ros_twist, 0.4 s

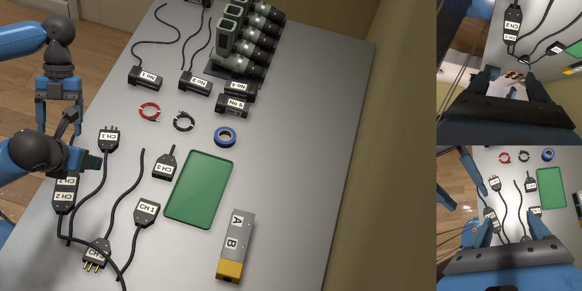R 359 -172 222, 48 29 -83, 64 -76 11, 72. L 359 -57 203, -34 -53 -78, 82 -57 3, 72. Camera 146 -894 1273, 38 46 -80, 83 -55 8

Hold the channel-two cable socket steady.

right_twist: {linear: {x: -0.092, y: 0.119, z: -0.046}, angular: {x: -0.03, y: 0.33, z: 0.57}}
right_gripper: {position: 0.072}
left_twist: {linear: {x: -0.009, y: -0.003, z: -0.016}, angular: {x: 0.00, y: 0.06, z: 0.01}}
left_gripper: {position: 0.072}
